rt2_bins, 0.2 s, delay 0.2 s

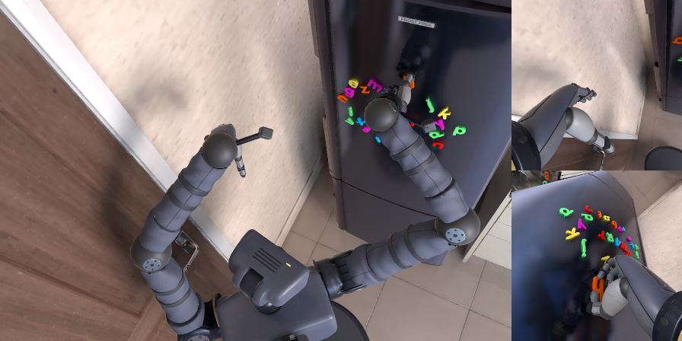R 399 -526 1436, 71 -70 -2, 4 7 -100, 14, tips 17 25 106, 17 65 108, 6 43 71, -10 41 63, -22 39 57. L 369 -49 1438, 0 0 -100, -100 0 0, 96, tips 15 12 123, 21 -106 124, 4 -106 125, -13 -107 122, -28 -104 102. Camera -251 -124 2397, 50 4 -87, -28 -94 -20

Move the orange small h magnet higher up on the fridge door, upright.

0 129 128 133 130 126 126 219 128 128 128 128 128 128 128 128 128 128 128 128 128 128 128 128 128 128 128 128 128 0 128 128 128 128 128 128 128 128 128 128 128 128 128 128 128
